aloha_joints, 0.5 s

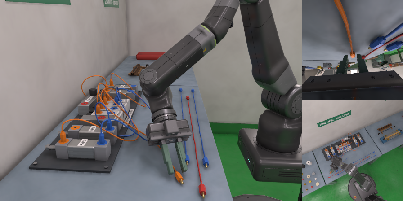R joints -26 40 85 58 64 65, 442 337 824, -26 72 -64, -94 -34 0, 24. Torso joints 320. Base. Camera 456 857 1194, 9 -93 -34, -100 -9 -1
[-0.454, 0.697, 1.487, 1.008, 1.119, 1.128, 0.22, 0.320, 0.000, 0.000, 0.000]

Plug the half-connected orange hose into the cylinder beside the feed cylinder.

[-0.462, 0.713, 1.489, 1.019, 1.105, 1.116, 0.00, 0.320, 0.000, 0.000, 0.000]
